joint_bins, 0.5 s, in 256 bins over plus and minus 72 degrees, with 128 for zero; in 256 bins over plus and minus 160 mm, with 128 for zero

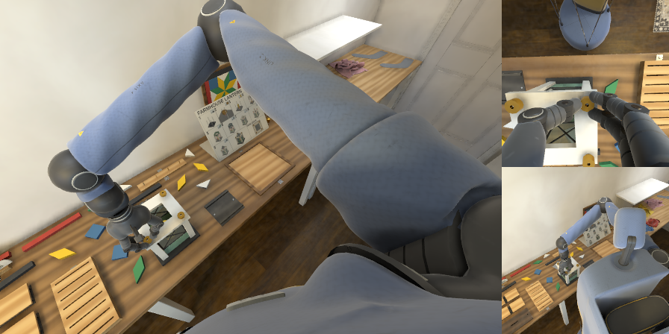R joints 96 -1 -112 114 -68 -4 97, 506 176 206, 0 0 -100, -26 97 0, 11, tips 0 -18 175, 15 15 177, -15 16 177. Torso joints 884. Base. Camera 128 -34 895, 58 -26 -77, -40 -91 0

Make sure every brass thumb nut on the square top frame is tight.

127 128 129 128 127 128 135 0 128 128 128 128 128 128 128 128 128 128 128 128 128
